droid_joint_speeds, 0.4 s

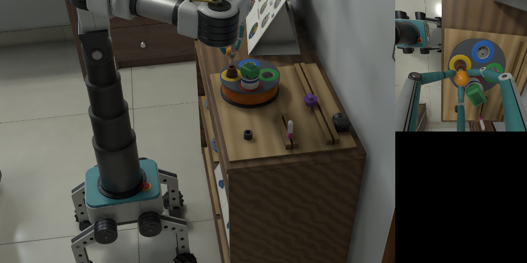R joints 85 42 -89 114 -99 92 -80, 429 -106 166, 6 -6 -100, 88 -47 8, 29, tips 0 -18 198, 18 11 199, -20 12 199. Torso joints 446. Base. Camera 112 -1674 1174, 9 76 -64, 99 -16 -5

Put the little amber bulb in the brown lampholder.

[-0.01, -0.05, -0.03, -0.04, -0.03, 0.02, 0.01, 0.92, 0.000, 0.000, 0.000, 0.000, 0.000, 0.000, 0.000, 0.000, 0.000, 0.000, 0.000, 0.000, 0.000]
